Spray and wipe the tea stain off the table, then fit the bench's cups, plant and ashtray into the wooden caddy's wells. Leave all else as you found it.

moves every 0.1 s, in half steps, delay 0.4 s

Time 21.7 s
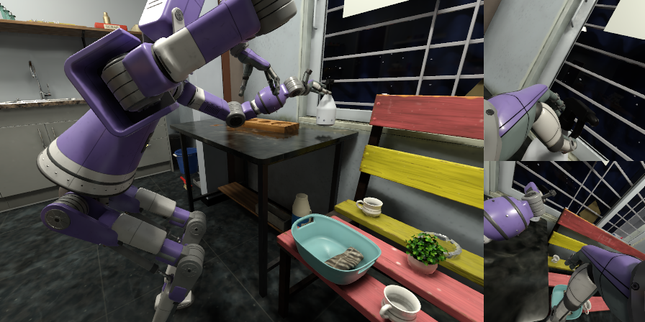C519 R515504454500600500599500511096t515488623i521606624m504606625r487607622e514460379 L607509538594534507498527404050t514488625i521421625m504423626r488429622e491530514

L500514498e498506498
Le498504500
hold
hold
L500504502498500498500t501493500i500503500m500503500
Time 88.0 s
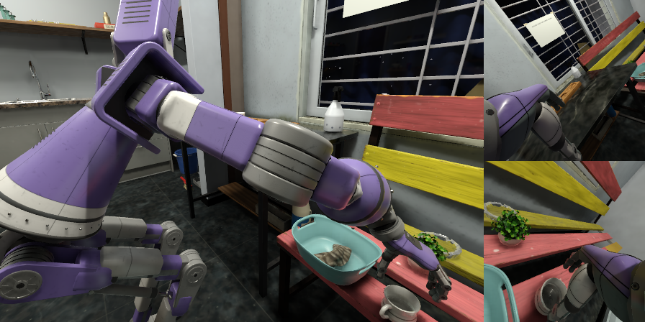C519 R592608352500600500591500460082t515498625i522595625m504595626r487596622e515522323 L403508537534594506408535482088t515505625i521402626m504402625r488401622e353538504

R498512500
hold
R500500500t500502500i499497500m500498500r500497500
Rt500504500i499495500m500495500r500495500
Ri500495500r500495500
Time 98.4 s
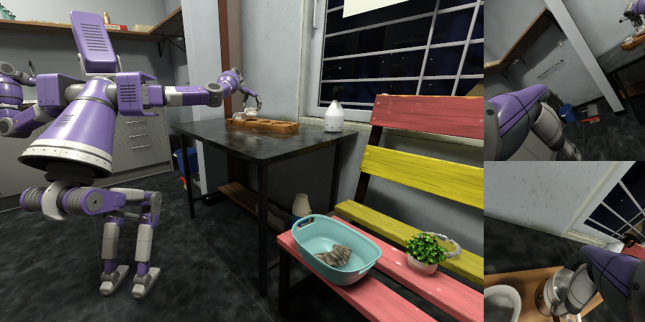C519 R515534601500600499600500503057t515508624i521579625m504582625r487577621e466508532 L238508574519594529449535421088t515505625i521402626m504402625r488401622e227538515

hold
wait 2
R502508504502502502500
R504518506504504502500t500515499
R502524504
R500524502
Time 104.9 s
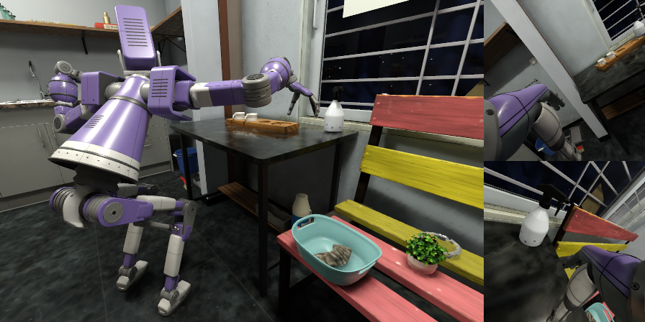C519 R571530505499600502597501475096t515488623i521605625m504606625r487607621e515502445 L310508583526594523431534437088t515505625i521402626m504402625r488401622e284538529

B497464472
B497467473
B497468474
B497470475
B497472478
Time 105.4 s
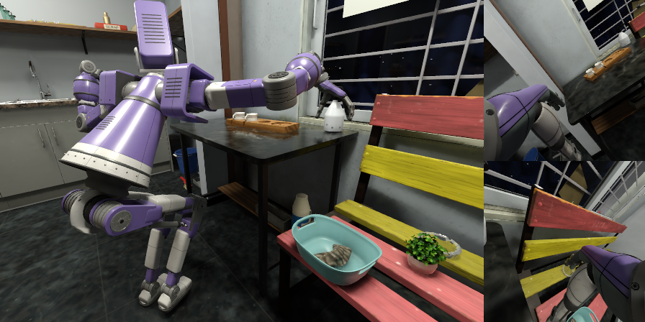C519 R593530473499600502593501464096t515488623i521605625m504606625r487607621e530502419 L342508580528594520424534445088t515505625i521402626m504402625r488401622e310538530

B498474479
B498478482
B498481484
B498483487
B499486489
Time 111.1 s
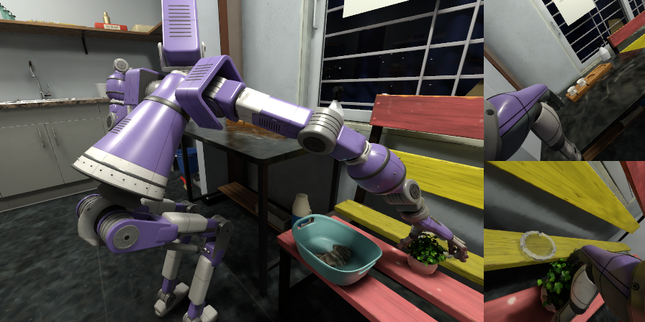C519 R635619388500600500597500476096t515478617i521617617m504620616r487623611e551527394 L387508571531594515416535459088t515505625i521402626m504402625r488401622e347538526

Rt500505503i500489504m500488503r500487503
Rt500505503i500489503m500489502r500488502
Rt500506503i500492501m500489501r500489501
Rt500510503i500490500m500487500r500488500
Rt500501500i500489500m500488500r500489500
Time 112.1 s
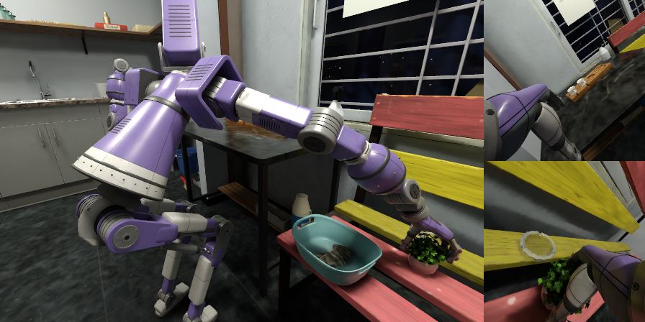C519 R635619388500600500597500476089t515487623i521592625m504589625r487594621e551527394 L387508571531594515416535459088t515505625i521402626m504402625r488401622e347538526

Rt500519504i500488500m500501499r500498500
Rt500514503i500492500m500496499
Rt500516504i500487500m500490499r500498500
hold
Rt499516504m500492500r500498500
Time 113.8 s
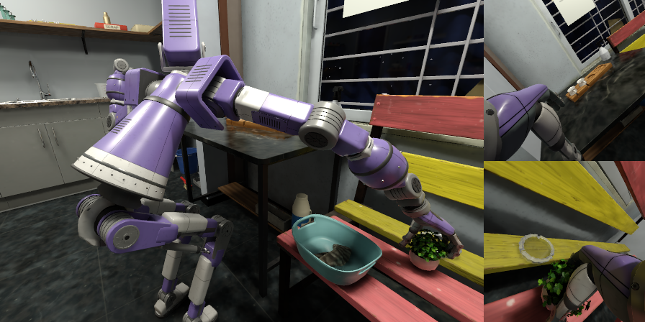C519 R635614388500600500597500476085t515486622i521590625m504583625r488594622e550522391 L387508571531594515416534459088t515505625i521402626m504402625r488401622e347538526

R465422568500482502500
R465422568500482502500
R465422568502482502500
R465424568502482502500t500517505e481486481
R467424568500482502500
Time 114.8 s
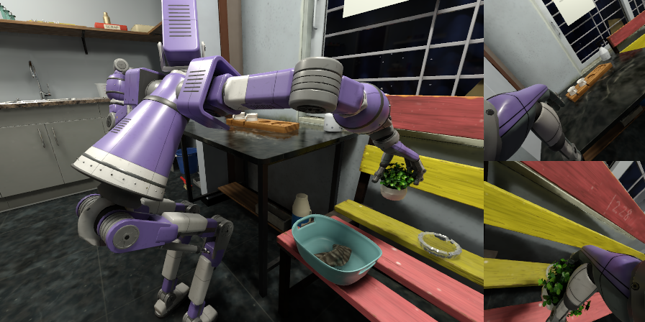C519 R620570417501600500600499501085t516486622i521590625m504583625r488594622e538499372 L387508571531594515416534459088t515505625i521402626m504402625r488401622e347538526

R467426568500484502500
R465432570500484502500
R463436574500482500500
R460442577500482500500
R458448583500480502500
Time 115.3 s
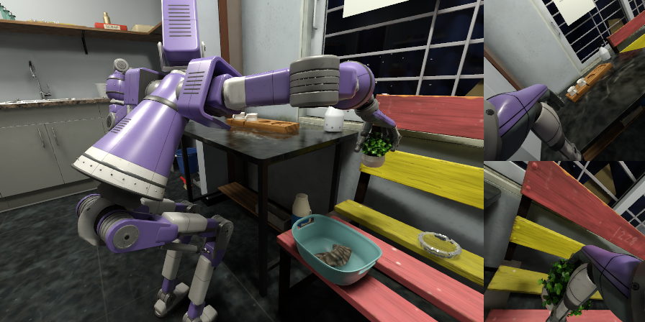C519 R610549435501600500598499518085t516486622i521590625m504583625r488594622e538498372 L387508571531594515416534459088t515505625i521402626m504402625r488401622e347538526

R456458587500480502500
R456466589500482500500
R453476591500482500500
R453484595502482500500e537516571
R453490597502482500500
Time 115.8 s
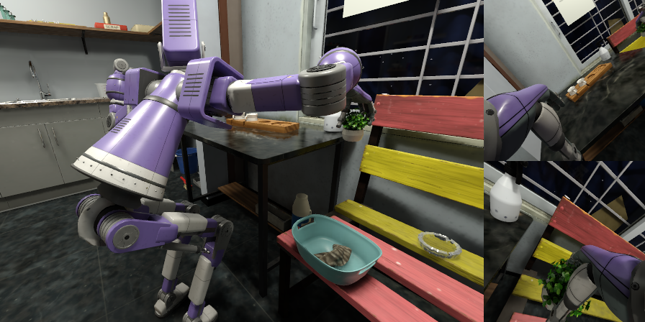C519 R599532456500600500594500534085t516486622i521590625m504583625r488594622e545502380 L387508571531594515416534459088t515505625i521402626m504402625r488401622e347538526

R453494593500484500500t499516504
R451500593500484500500
R451500593500484500500
R451500593500482500500
R451500595500482500500
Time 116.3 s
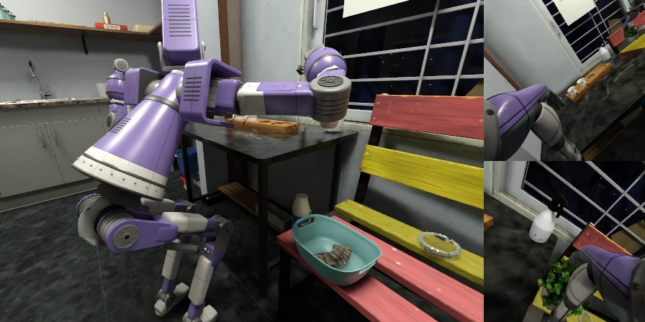C519 R586526481500600500587500550085t516486622i521590625m504583625r488594622e556508399 L387508571531594515416534459088t515505625i521402626m504402625r488401622e347538526

R451498595500482500500
R453498593502484500500e500496582
R453498593502484500500
R453500593500484500500
R451500593500482500500
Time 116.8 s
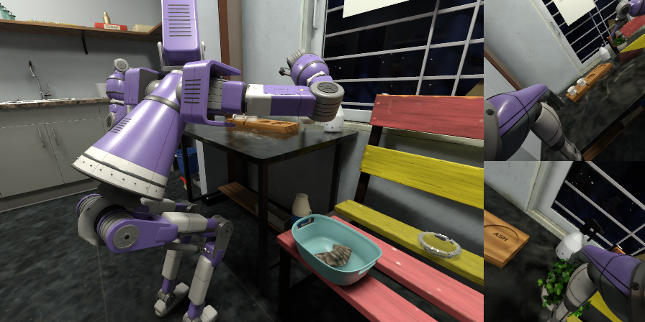C519 R572526507500600500578500563085t515487623i521590625m504583625r488594622e561511424 L387508571531594515416534459088t515505625i521402626m504402625r488401622e347538526

R451500595502482500500
R451498595502484500500
R453498593502484500500
R451498593502482500500
R451500593500484498500
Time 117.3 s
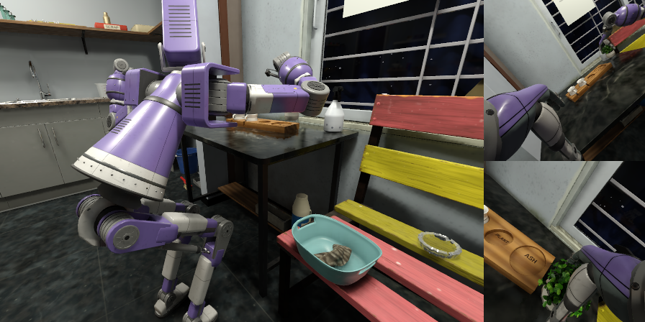C519 R559526532500600499567501574085t515487623i521590625m504583625r488594622e558510448 L387508571531594515416534459088t515505625i521402626m504402625r488401622e347538526

R453502593500484498500
R453510593502482500500
R456518589502484500500
R460526575502486500500
R470526558502488500500
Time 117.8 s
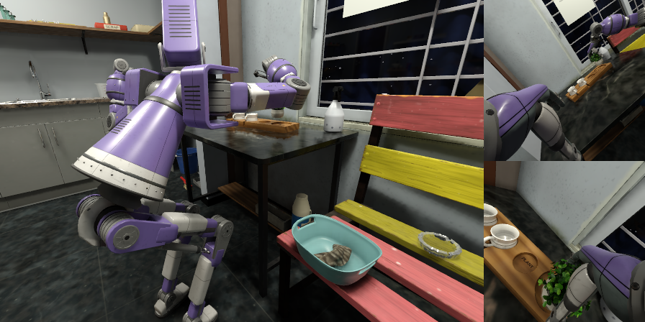C519 R545526558500600499554501584085t515487623i521590625m504583625r488594622e548507470 L387508571531594515416534459088t515505625i521402626m504402625r488401622e347538526

R484518533
R495506512
hold
hold
hold
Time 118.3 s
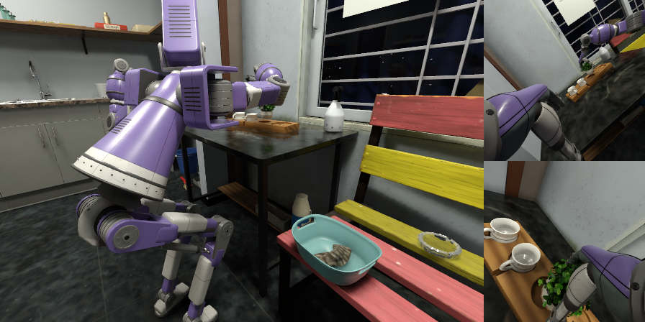C519 R534531580500600499541501591085t515487623i521590625m504583625r488594622e534505487 L387509571531594515416534459088t515505625i521402626m504402625r488401622e347538526

hold
hold
R496510502498500494500
R490520505497500490500
R490526505497500492500
R494526504498500496500
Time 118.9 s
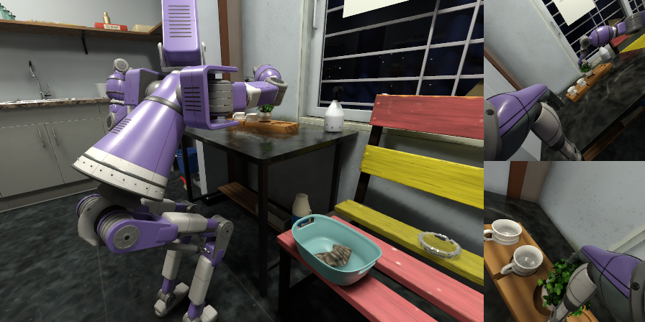C519 R533532581500600500541500591085t515487623i521590625m504583625r488594622e533505487 L387508571531594515416535459088t515505625i521402626m504402625r488401622e347538526

R498528500
R500524500
R500514500
hold
hold
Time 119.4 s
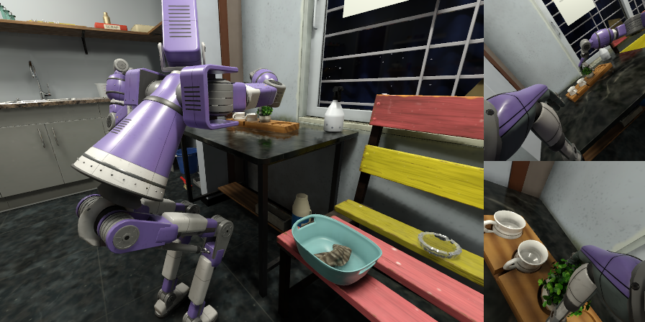C519 R531538582506600498541500591085t515487623i521590625m504583625r488594622e531507489 L387508571531594515416535459088t515505625i521402626m504402625r488401622e347538526

hold
R500508500t501507502i500495500m500498500r500499500
Rt501500500i500500501m500499500r500499500
Rt500499500i500501500m500501500r500501500
Rt500498499i500502500m500502500r500502500
Rt499496498i500503499m500503500r500504500
Rt500497498i500504500m500504500r500504500
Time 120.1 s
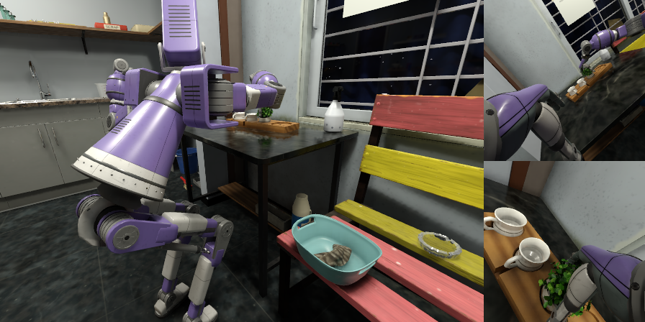C519 R531540582506600498541499591085t514486622i521589625m504583625r488594622e532508488 L387508571531594515416535459088t515505625i521402626m504402625r488401622e347538526

Rt500492495i500512500m500513500r500508500
Rt501489493i500520496m500523499r500514497
Rt498486491i500520493m500525495r500517494
Rt500491494m500518495
Rt500497498m500509496
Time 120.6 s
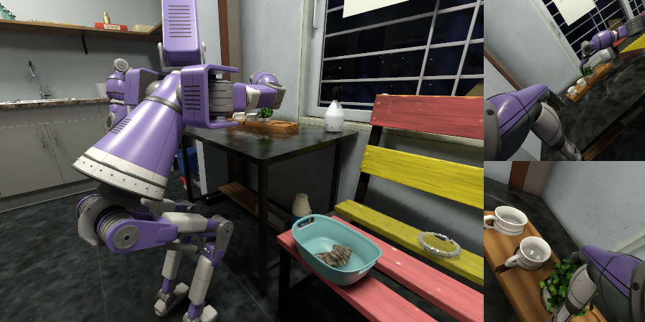C519 R531541582506600498541500591093t514483620i521594625m504587625r488598622e532509488 L387508571531594515416535459088t515505625i521402626m504402625r488401622e347538526

Rt501502501m500504498
Rt501504502
Rt500504503
Rt500505503
Rt501505503
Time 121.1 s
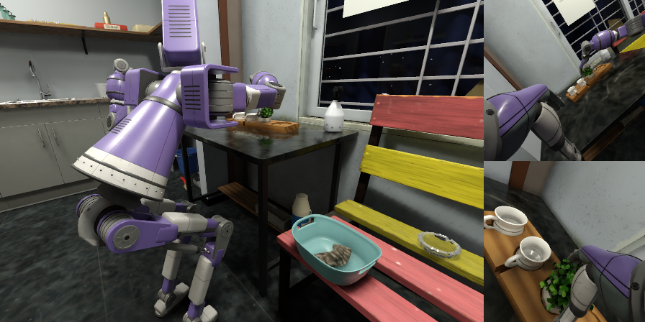C519 R531541582506600498541500591096t515469612i521616618m504616620r487616616e532509488 L387508571531594515416535459088t515505625i521402626m504402625r488401622e347538526

R500482500t501504502
R500452500
R500424500t499501501e487462509
R500406500
R500408500
R500418500
R498444500
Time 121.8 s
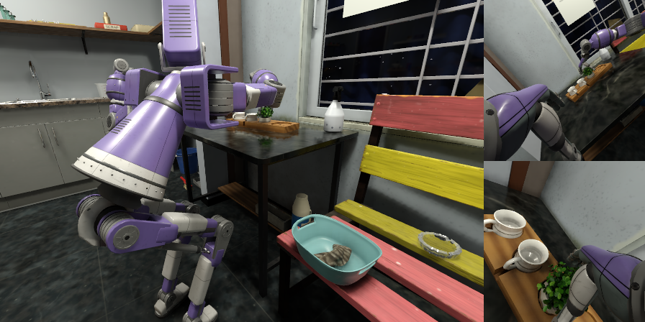C519 R531536582506600498541500591096t516477617i521616618m504617620r487617616e531506489 L387508571531594515416535459088t515505625i521402626m504402625r488401622e347538526

R500474500
hold
hold
hold
hold
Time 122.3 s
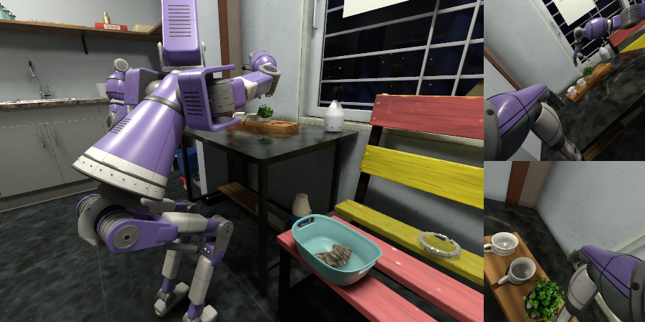C519 R531514582505600498541500591096t515478618i521616618m504617620r487617616e526493491 L387508571531594515416535459088t515505625i521402626m504402625r488401622e347538526

hold
B499496500
B498490500
B496483500
B494477499
B493473499
B493469499
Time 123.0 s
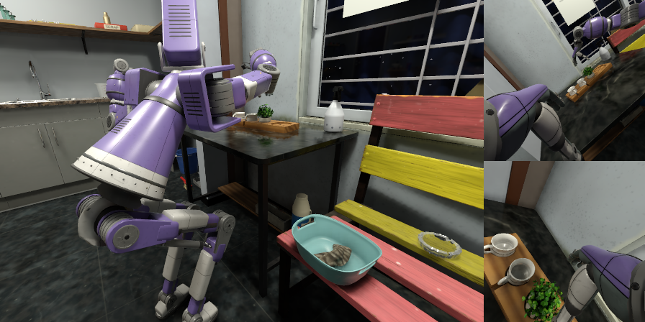C519 R532514582506600498541500591096t515478618i521616618m504617620r487617616e526493491 L387509571531594515416535459088t515505625i521402626m504402625r488401622e348538526

B493467500
B492467500
B492468499
B493471499
B494475500
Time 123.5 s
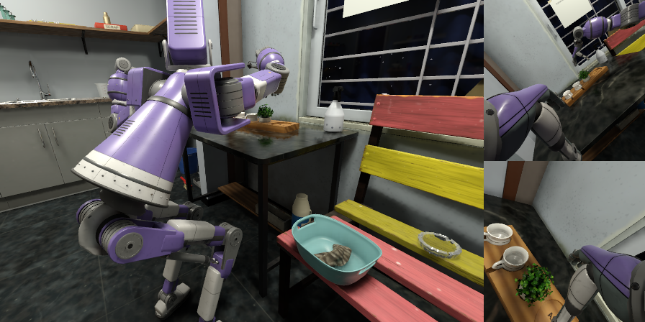C519 R540514571506600498541500591096t515478618i521616618m504617620r487617616e534493480 L396509560531594515416535459088t515505625i521402626m504402625r488401622e356538515

B495479500
R498500500 B496485499
B498492500
hold
hold
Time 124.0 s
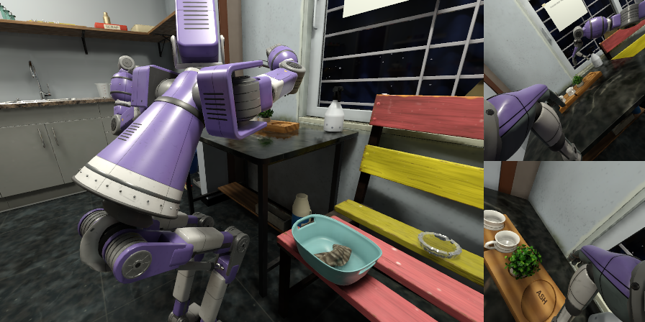C519 R551514557505600498541499591096t515478618i521616618m504617620r487617616e545493466 L407508546531594515416534459088t515505625i521402626m504402625r488401622e367538502

hold
hold
hold
hold
R500502500 L500502500
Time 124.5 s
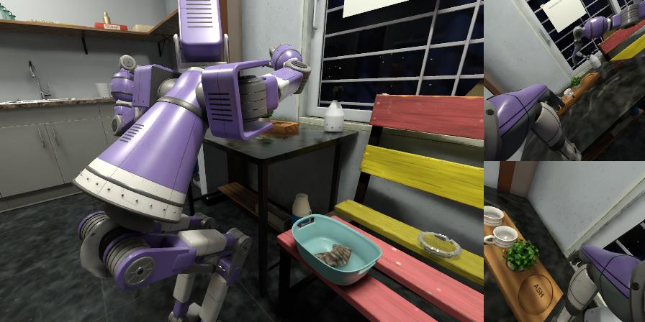C519 R553514554506600498541500591096t515478618i521616618m504617620r487617616e548493463 L409509543531594515416535459088t515505625i521402626m504402625r488401622e369538498

R500512500e504504498 L500510500e504510504
R502530502e512514497 L502526502e507528509
R504546502e518526497 L502542504e509544511
R502554502e522536498 L502552502e511554509
R500550500500500502500e520538499 L502552500e511552509
R500544500e518538501 L500546500e509548511
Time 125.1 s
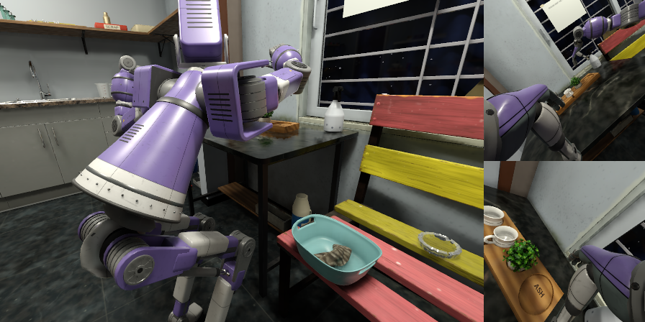C519 R553515554506600498541499591096t515478618i521616618m504617620r487617616e548493463 L409509543531594515416534459088t515505625i521402626m504402625r488401622e370539499

R500540500e516536501 L500540500e507544513
R498538498e516536501 L498538498e507542513
R498530498e516530499 L498534498e507538515
R498520498500500498500e512522501 L498522498e505528516
R498502498 Le503510512
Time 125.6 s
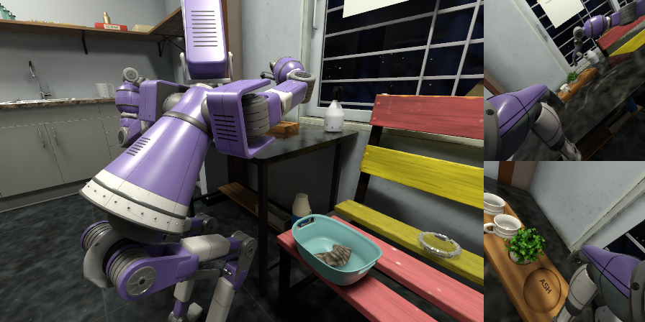C519 R554528554505600498541500591096t515478618i521616618m504617620r487617616e553503462 L410522543531594515416535459088t515505625i521402626m504402625r488401622e372553501

hold
hold
L500502500
L500502500
R507502492500502500500t501497498i500503498m500503498r500503498
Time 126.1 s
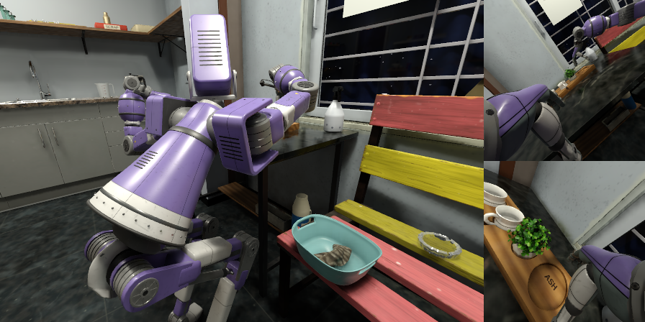C519 R553535554506600498541500591096t515478618i521616618m504617620r487617616e557509462 L409530543531594515416535459088t515505625i521402626m504402625r488401622e374561505

R522502468500510500500t500497498
R542502441502518500500t499498498i500502498
R554504424502524502500t500499499
R560506414500526502500
R562506412500526500500
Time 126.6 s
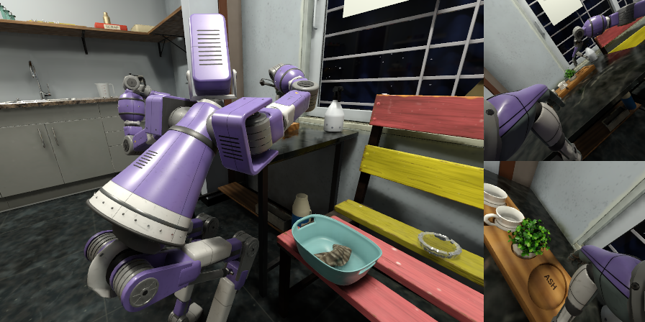C519 R554535553506600498542499591096t515477617i521617618m504617619r487617615e557509462 L409529543531594515416535459088t515505625i521402626m504402625r488401622e374561504

R562506412500528500500
R560508412500528500500
R560508412498526500500
R563508410498526500500
R563508410500528502500
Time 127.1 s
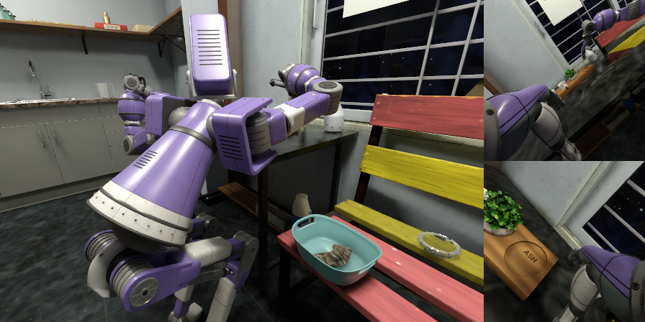C519 R568536533505600499560498580096t515475616i521619616m504620618r487620614e573511445 L409529543531594515416535459088t515505625i521402626m504402625r488401622e374561504

R560508414500528502500
R560506412500526500500
R560508412500526500500
R560512414500528500500
R560516414500528500500
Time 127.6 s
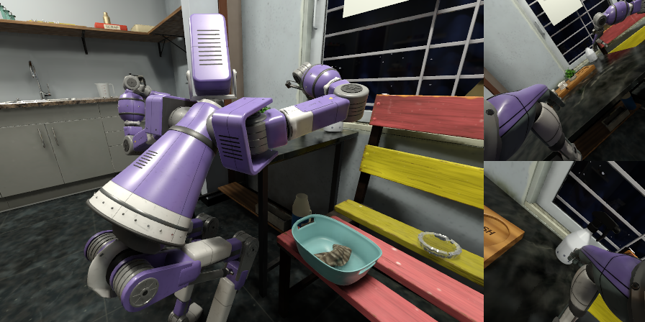C519 R585538509504600498579498561096t515475616i521619616m504620618r487620614e582513424 L409529543531594515416535459088t515505625i521402626m504402625r488401622e374561504

R560522414500528500500
R558528416500528500500
R558536418500528500500e495514431
R556542420500528500500
R554550422500528500500
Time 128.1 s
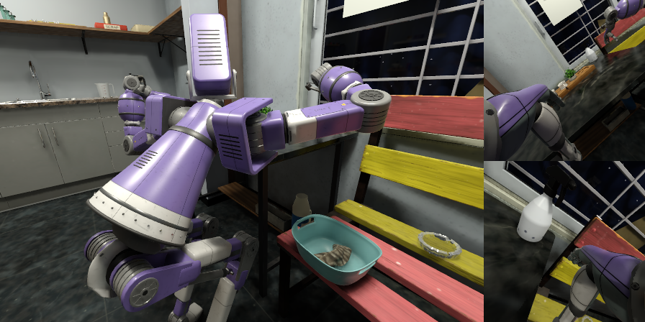C519 R602541485504600498592497539096t515475616i521619616m504620618r487620614e586517404 L409529543531594515416535459088t515505625i521402626m504402625r488401622e374561504

R551556425500528500500
R551560427500528500500
R549564429500528498500
R547568431502526498500
R547570431502528500500
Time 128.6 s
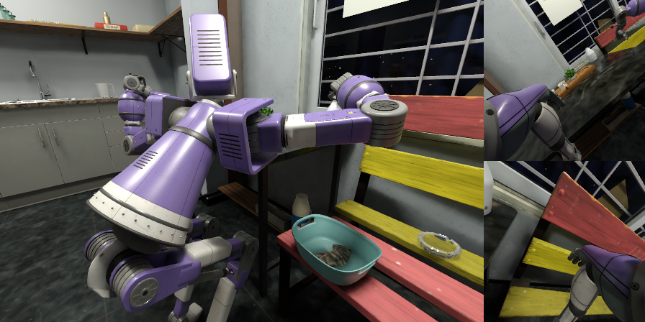C519 R618551462503600498599497513096t515475616i521619616m504620618r487620614e584522387 L409529543531594515416535459088t515505625i521402626m504402625r488401622e374561504

R547568433500528500500
R547568433500526500500
R547568431502526498500
R547566433502526498500
R547568431500528500500
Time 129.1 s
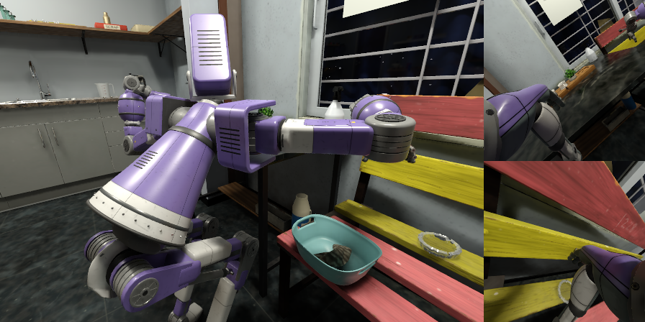C519 R632569443502600498599498486096t515475616i521619616m504620618r487620614e581528375 L409529543531594515416535459088t515505625i521402626m504402625r488401622e374561505

R547570431500528500500
R547568435500526498500
R547568433500526498500
R545566433500526498500e507510519
R538556443502524498500
